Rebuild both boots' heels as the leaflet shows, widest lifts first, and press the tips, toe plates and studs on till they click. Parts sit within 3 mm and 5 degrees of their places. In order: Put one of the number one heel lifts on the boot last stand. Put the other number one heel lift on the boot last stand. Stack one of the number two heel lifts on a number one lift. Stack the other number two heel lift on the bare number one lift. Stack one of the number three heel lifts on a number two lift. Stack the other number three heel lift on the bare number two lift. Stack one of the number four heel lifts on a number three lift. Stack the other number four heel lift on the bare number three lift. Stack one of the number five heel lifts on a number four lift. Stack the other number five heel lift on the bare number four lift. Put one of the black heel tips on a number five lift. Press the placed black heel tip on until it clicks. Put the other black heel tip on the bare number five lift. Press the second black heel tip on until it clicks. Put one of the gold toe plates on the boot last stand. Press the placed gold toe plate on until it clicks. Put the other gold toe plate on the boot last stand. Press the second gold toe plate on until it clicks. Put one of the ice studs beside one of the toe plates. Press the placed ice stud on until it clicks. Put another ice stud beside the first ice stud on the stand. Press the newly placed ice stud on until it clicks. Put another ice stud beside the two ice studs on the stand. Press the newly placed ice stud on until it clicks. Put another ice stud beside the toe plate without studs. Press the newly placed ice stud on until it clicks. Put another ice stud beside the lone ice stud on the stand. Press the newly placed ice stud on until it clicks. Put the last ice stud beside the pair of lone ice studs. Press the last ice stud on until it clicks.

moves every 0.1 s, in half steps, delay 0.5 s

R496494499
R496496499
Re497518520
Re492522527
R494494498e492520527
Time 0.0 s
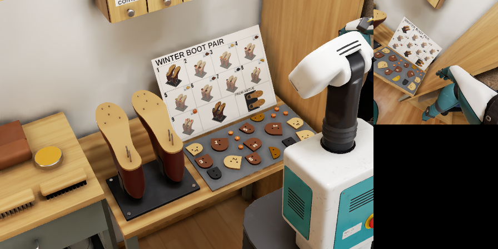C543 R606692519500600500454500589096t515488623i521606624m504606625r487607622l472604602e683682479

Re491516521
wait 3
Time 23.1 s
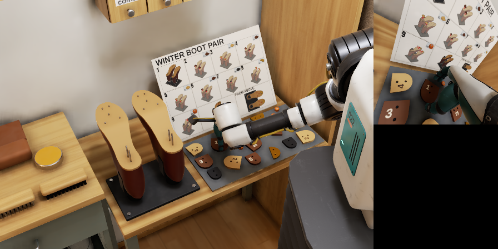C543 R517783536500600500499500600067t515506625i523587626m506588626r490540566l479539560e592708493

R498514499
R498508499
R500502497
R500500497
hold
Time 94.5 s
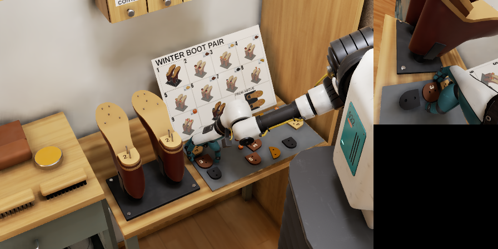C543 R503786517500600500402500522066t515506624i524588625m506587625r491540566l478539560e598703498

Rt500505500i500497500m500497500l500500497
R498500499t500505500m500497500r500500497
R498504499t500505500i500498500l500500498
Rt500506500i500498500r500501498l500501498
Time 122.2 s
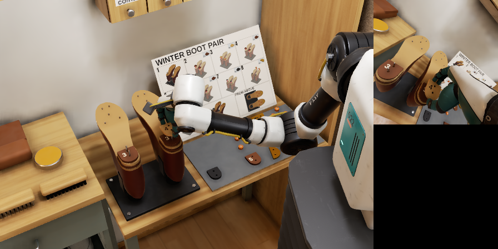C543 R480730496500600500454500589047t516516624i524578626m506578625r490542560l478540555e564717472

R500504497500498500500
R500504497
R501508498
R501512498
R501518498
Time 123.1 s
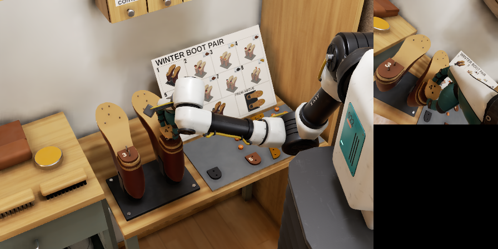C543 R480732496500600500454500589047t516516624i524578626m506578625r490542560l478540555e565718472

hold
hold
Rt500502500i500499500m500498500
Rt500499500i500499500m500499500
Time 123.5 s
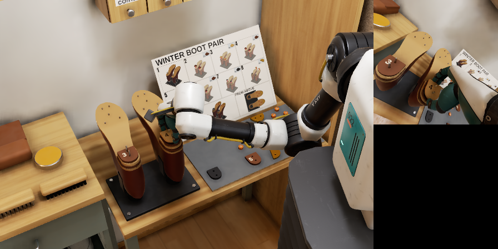C543 R480737496500600500454500589047t516516624i524578626m506578625r490542560l478540555e566718471

Rt500498500i500502500m500502500
Rt500496500i500505500m500505500
hold
Rr500500501l500500501
Rr500499503l500500502
Rr500499504
R501490498r500498503l500500502
R501480498t499500500r500500502l500500502
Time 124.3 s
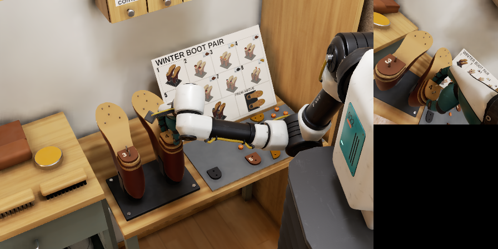C543 R480737496500600500454500589054t516512624i524582626m507582625r490542560l478540555e567718471

R500464497r500500502
R500450497
R500452497
R500472497r500500501l501499501
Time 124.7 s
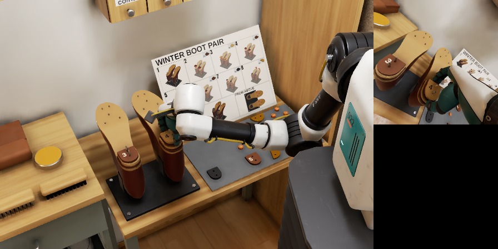C543 R480737496500600500454500589056t516511624i524582626m507582625r490541563l478540556e567718471

hold
hold
hold
Rt500497501i498504501m499495498
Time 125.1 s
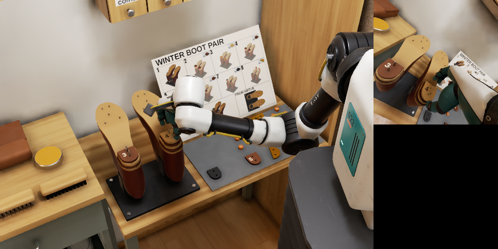C543 R480729496500600500454500589056t515511624i524583626m507582625r490540565l478540558e564717473

Rt500490501i496511501m498482489
Rt500483500i494518499m499468472
Rt501481498i494518497m500467460
Rt501486498i495512497m503480461
Rt500492498m502492477
Rm500497492
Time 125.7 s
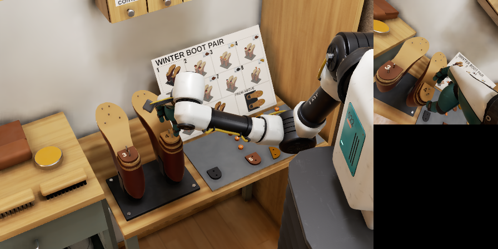C543 R480728496500600500454500589058t515510625i523585626m506580624r490540566l479539559e563717473

Rm500500497
hold
hold
Rm500500499
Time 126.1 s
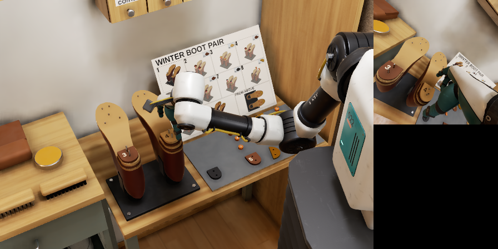C543 R480728496500600500454500589070t515489623i516605624m506544580r490540566l479539559e563717473

hold
R508496503504498498500t500518502i499482502
R518498512507496495500
R539506531508492493500t500516501i500484501
R566518552509488492500t500511500i500491500
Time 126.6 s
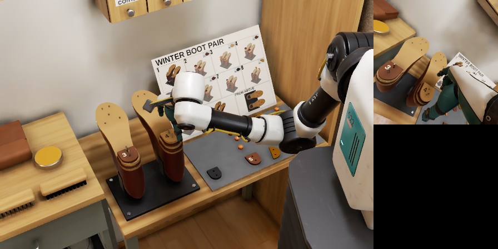C543 R480728496500600500454500589071t515488623i516605624m506544575r490540566l479539559e563717473

R586532566509490492500t500504500i500497500m500500499r500500499
R594544568507494491500t500504500i500497500m499500500r499500500
R597556565503502490500t500505500i500497500m500500499r500500499
R597566562502510488500t500501500i500499500m500500501r500500501
R593572556500518487500t500504500i500495500m500500498r500500498l500500499
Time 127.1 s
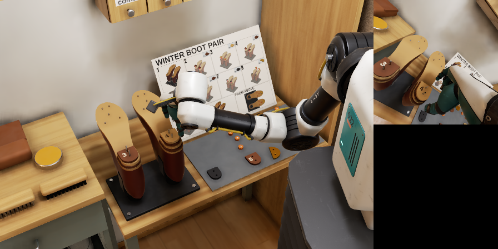C543 R485730501503600504450498587045t515506625i515587626m506544574r490540566l479539559e573714483

R591578552500524487500t500499500i500501500m500500501r500500501l500500501
R594580549498528486500i500501500
R597578549500528487500m500500501r500500501l500500501
R603574551501526486500
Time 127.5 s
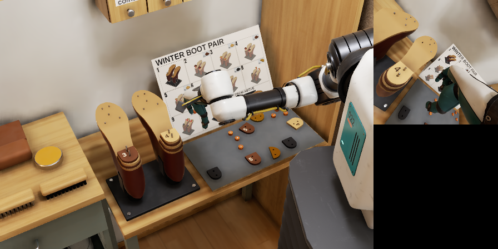C543 R502738514509599509447497585038t515510625i515583626m506544574r490540566l479539559e590698504

R608570550503522487500
R610560552504516488500
R613552554504510488500
R613542557506502489500
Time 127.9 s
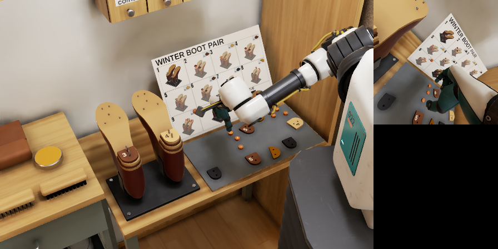C543 R524756526520598506463502593036t515512625i515582626m506543574r490540566l479539560e600681515

R613536560506494489500
R614530563506488489500
R611524560506482489500
R603518557506480492500
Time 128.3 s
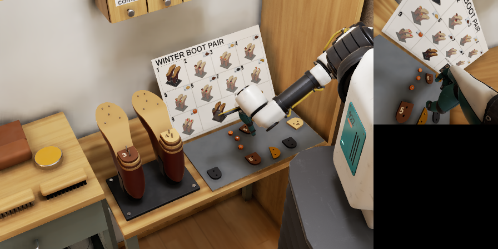C543 R546770537529596504477503597037t515511625i515583626m506544574r490540566l478539560e608677515

R580514544505482494500
R553510530502486497500
R524514514
R508514503
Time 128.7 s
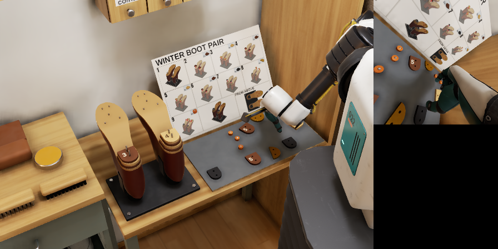C543 R567777548534594508474501596037t515511625i515583626m506544574r490540566l478539560e612672515

R497510498
R497502498501500498500
hold
hold
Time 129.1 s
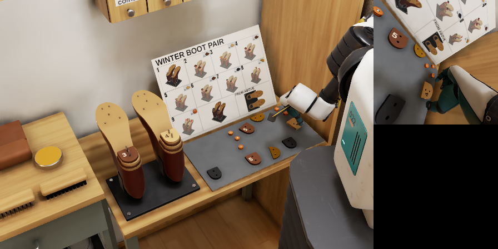C543 R585781559537591515461500592037t515511625i515583626m506544574r490540566l478539560e619670513

R498504499
R498510499500498500500
R497516498
R497516498t500503500i500496500
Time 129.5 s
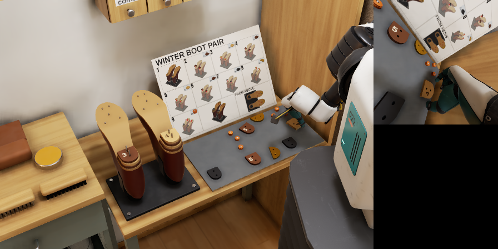C543 R585783559537591516461500592037t515511625i515583626m506544574r490540566l478539560e620673511

R498512496t500504500i500497500m500500499r500500499l501500499
R500506497t500503500i500497500m501500500l501500500
Rt500504500i500497500m500500499l500500499
Rm500500498r500500498l500500498
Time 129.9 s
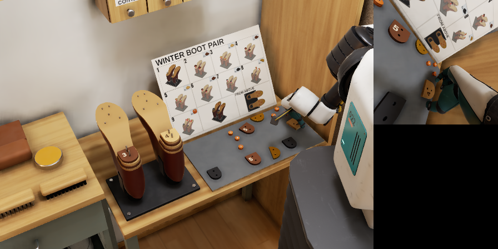C543 R585785559537591516460500592037t515511625i515583626m506544574r490540566l478539560e621676509

Ri501497500m500500497r500500497
Rt501504500i501496500m500500497l500500498
Rr500501498
hold
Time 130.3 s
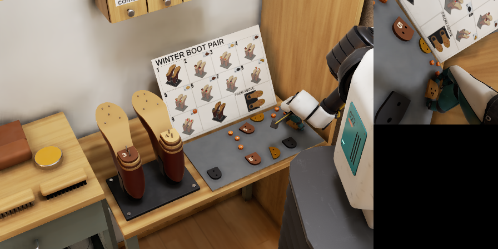C543 R585788559538591516460500592033t514514625i515580626m506544574r490540566l479539559e621679507

R498502499t501504499i501495499m500500499l501500499
hold
R500496497
R500488497
R500480500
R498476499
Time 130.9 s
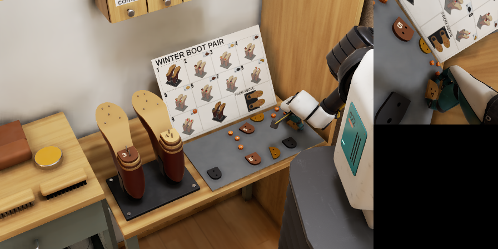C543 R585788559538591516460500592030t514516625i515578626m506544570r490541562l478539557e621679507

R498478496
R498484496
hold
hold
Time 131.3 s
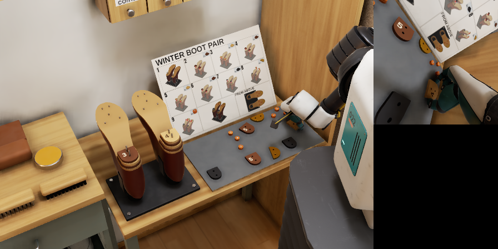C543 R585787559537591516460500592028t515517624i515577625m506544570r490541562l479539556e621678507

hold
hold
hold
R496496499
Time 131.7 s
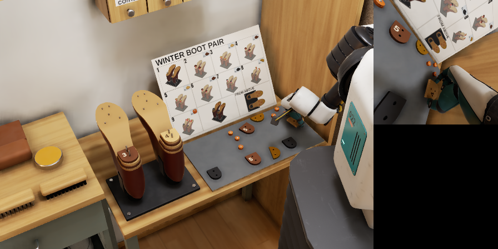C543 R585784559537591516460500592028t515517624i515577625m506544570r490541562l479539556e620674510

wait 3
R497486500500514500500
R493478499500532500500
R481478492500554500500
R465486483500572500500
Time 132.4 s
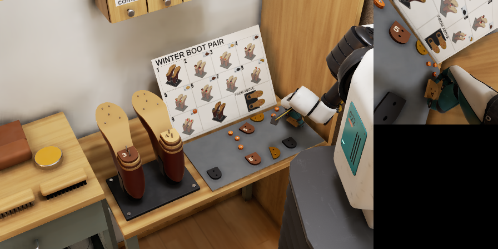C543 R584784559537591516460500592028t515517624i515577625m506544570r490541562l479539556e620674510

R442490467501584498500
R422492450500586497500
R408492439498588499500
R406494438498586499500
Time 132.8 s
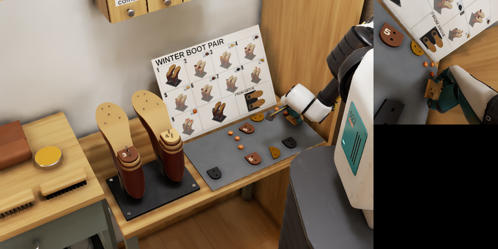C543 R583781559539592508479500598028t515517624i515577625m506544570r490541562l479539556e616672513

R428500453498586499500
R457512471498578499500
R483526489498552499500
R494536495
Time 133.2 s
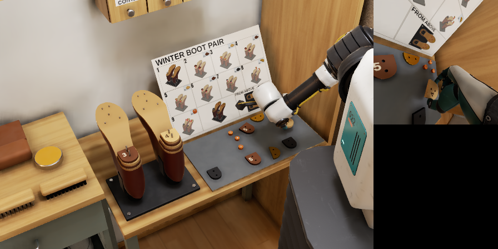C543 R572780552538592489530500596028t515517624i515577625m506544570r490541562l479539556e608682512

R500528497500506500500
R500514497
R500502497
hold
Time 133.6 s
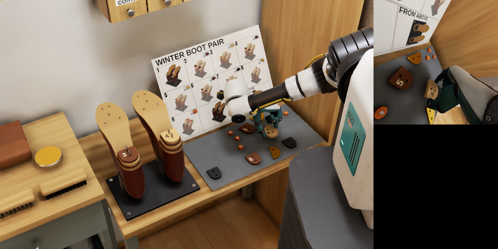C543 R559783543525591468577500563028t515517624i515577625m506544570r490541562l479539556e588698505

hold
hold
hold
hold
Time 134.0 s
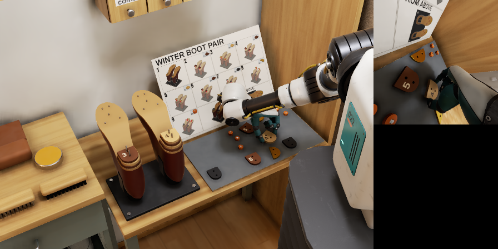C543 R559788543525591467579501561028t515517624i515577625m506544570r490541562l479539556e585701502

hold
R501496498
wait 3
Rt500502500i500498500
Rt500499500i500499500
Rt500498500i500502500
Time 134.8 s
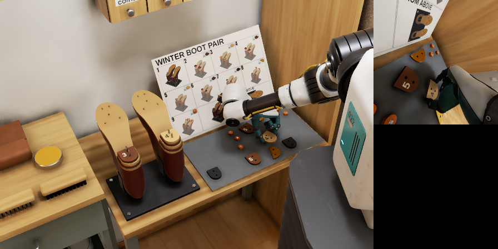C543 R559788543525591468579500561028t515517624i515577625m506544570r490541562l479539556e585701502

Rt500496500i500504500
Ri500504500
Rt500497500m500500501r500500501l500500501
Rt500498500i500502500m500500503r500500502l500500502
Rt500498500m500500504
Rr500500502l500500502
Rm500500502r500500502
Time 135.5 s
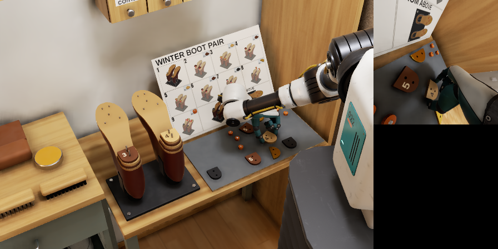C543 R559788543525591468579500561032t515514624i515580625m506544570r490541562l479539556e585701502

R500492497l500500501
R500484497r500499501l500500501
R498470499
R498456499
R498458499
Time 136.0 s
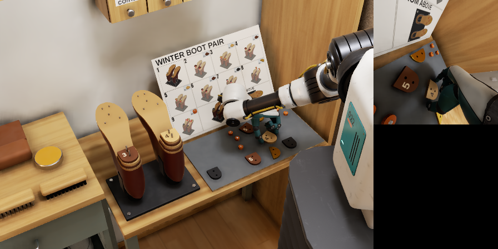C543 R559788543525591468579500561036t515511624i515582625m506544573r490541564l479539558e585701502

R500474497
hold
hold
hold
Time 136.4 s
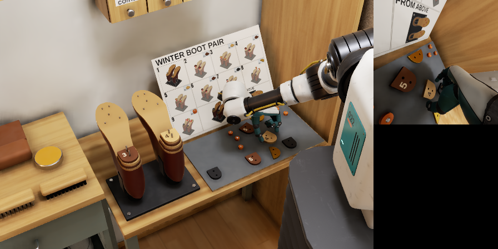C543 R559783543524592468579500561037t515511624i515582625m506544574r490540566l478539559e588697505

Ri500502501m500500501
Rt500494501i502507501m499501512
Rt500486501i505514501m498514535
Rt500480500i506519499m499537547
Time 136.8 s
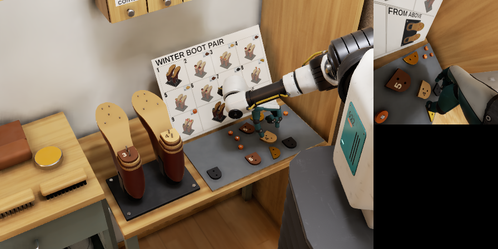C543 R559780543525591468579500561037t515511624i515582625m506544574r490540566l478539559e590695508

Rt500482498i506514499m501558538
Ri504510498m502545518
Rm502528502
Rm500512499
Rm500507500
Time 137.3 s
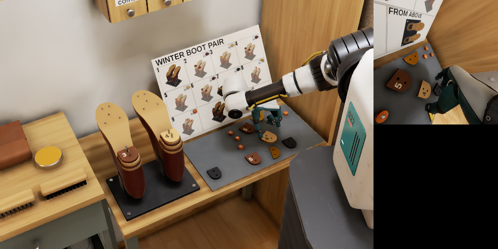C543 R559780543525591468579500561062t515498625i519596626m505555608r490540566l478539559e590695508

R501492498503492505500t500512501i500488501m500487500
R501486498509480515500m500488500
R504488498510460523500t500515501i501487501m500489500
R505496497506438531500t500512500i501489500m500495500
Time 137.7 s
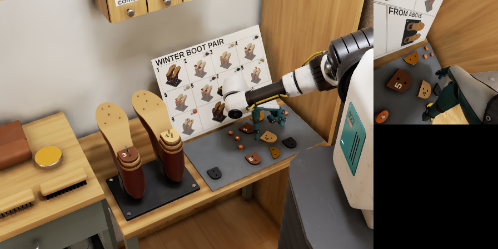C543 R559780543525591468579500561096t515488623i523606624m506603625r490540566l478539559e590695508

R507502495505420532500t500506500i500495500m500495500
R508500493505414532500t500505500i500497500m500495500
R505498494508412529500i500498500m500495500
R502496494512412527500t500504500i500499500m500499500r500500499l500500499
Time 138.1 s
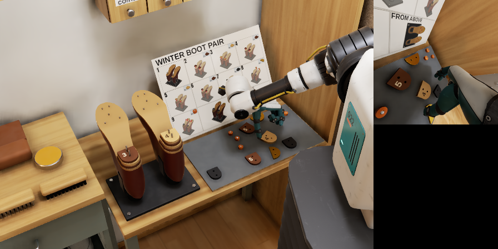C543 R559779543520595475570504572079t515500624i523594625m506593625r490540566l478539559e596688512

R501502493514428521500t500501500i500497500m500498500r499500500l501500500
R502514494515452517500t500504500i500499500m500498500r500500499
R501518496513476513500t501500500i500501500m500499500r500500501
R501512498t500499500i500499500m500499500
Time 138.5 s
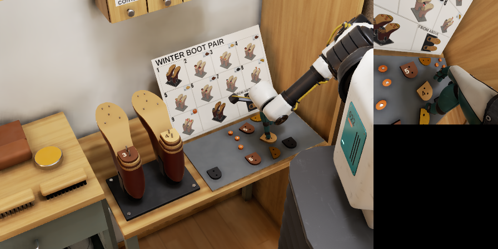C543 R561780543512598486526510596066t515507624i524588626m506588625r490540566l478539559e606676516

R498504499i500499500
Rt500499500
hold
hold
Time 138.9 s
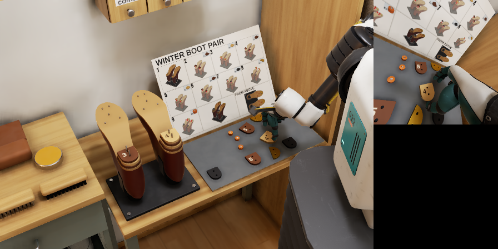C543 R561782543501600499480501598060t515510624i524585626m506585625r490540565l479539559e618673512

hold
R498504499
R498512499
R497516498
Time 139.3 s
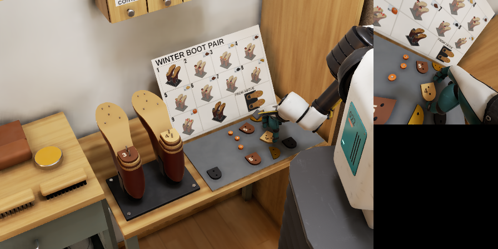C543 R561783543500600500480500598061t515509624i524585626m506585625r490540566l479539559e619675510

R498516499t500504500i500497500m500496500
R498512499t500505500i500499500m500498500r500500499l500500499
R498508499t500503500i500497500m500497500r500501500l499500500
Rt500504500m500498500r500500499l500500499
R500500497t500504500i500497500m500497500r500500498l500500498
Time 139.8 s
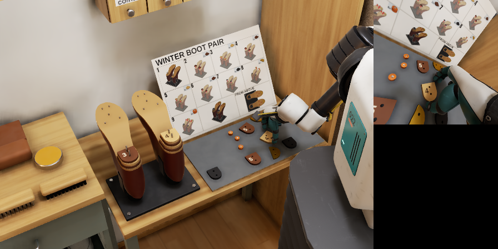C543 R561785543500600500480500598061t515509624i524585626m506585625r490540566l479539559e620677509

Rt500504500r500500497
Rt500504500m500497500r500500497l501500497
Rt500504500i500497500m500497500r500500497
Rl500501498
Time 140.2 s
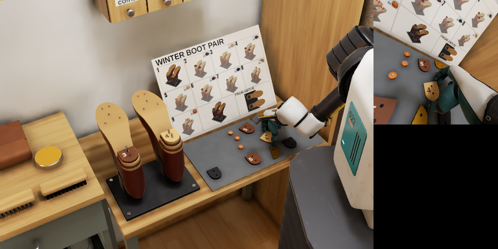C543 R560788543500600500480500598055t515513624i524583626m506582625r490540566l478539559e620682506

R500504497t500504500i500496500r500501498
hold
R500498497
R500490500
R500482500t500504499m500497499
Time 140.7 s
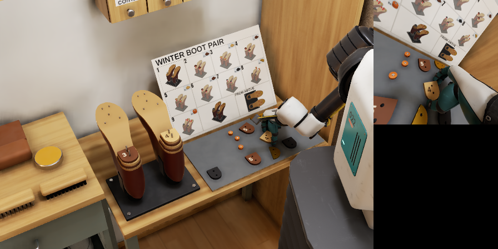C543 R560788543500600500480500598051t515515624i524582626m506580625r490540562l479539556e620682506

R498476499
R498478496
R500484497t501505499i499497499m500498500l500500499
hold
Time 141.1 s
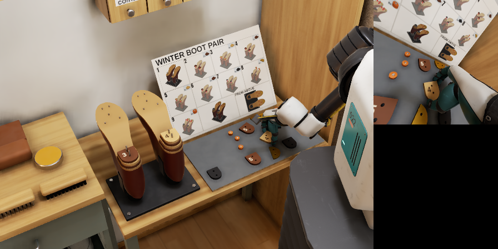C543 R560788543500600500480500598049t515515625i524581626m506579625r490541561l478540555e620682506

hold
hold
hold
R485486490500504500500
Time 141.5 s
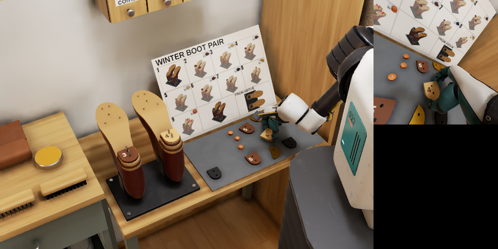C543 R561784543500600500480500598049t515515624i524580626m506578625r490541561l478540555e620677509

R468472479500510500500
R438454466501516498500
R418440455501520498500
R403430448500520500500
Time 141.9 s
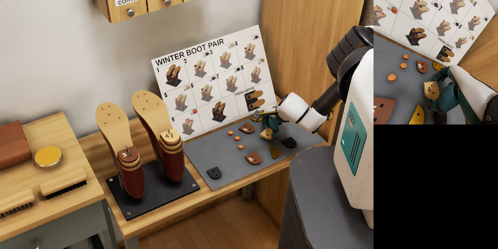C543 R561784543500600500480500598049t515515624i524580625m506578625r490541560l478540554e619676510

R396424448500516500500
R393420451t499505500i500497500
R393418451501504498500
R393416451500500500500
